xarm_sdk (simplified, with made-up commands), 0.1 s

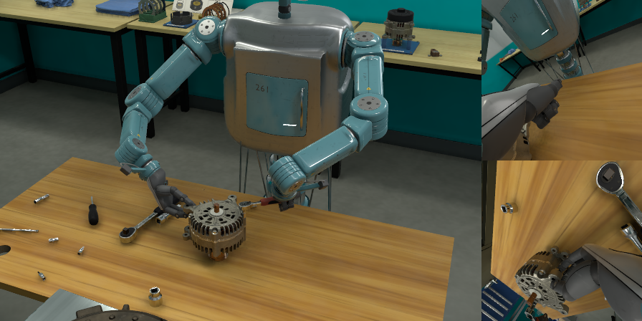R 563 -92 130, 13 99 1, 0 1 -100, 7, tips 19 37 123, 22 66 126, 4 53 121. L 485 160 98, -5 15 -99, 81 59 5, 0, tips 54 -100 78, 24 -43 56, 5 -40 54. Base. Camera 1671 511 958, -81 -33 -48, -37 93 -1
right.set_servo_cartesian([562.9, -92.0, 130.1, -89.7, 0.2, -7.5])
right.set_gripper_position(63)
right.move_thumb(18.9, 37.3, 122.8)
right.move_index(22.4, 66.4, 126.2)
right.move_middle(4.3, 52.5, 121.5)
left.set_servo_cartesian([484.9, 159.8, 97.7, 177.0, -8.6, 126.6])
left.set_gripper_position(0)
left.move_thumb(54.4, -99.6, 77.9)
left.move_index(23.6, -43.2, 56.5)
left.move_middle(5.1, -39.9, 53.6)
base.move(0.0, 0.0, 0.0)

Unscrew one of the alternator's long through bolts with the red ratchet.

right.set_servo_cartesian([562.0, -91.6, 126.2, -89.7, 0.5, -7.4])
right.set_gripper_position(4)
right.move_thumb(23.0, 67.1, 107.8)
right.move_index(20.4, 46.3, 119.3)
right.move_middle(4.3, 52.7, 121.6)
left.set_servo_cartesian([451.1, 122.9, 97.9, 176.5, -9.6, 149.1])
left.move_thumb(54.3, -99.6, 78.0)
left.move_index(23.5, -47.8, 54.9)
left.move_middle(4.7, -45.7, 52.3)
base.move(0.0, -0.1, 0.0)
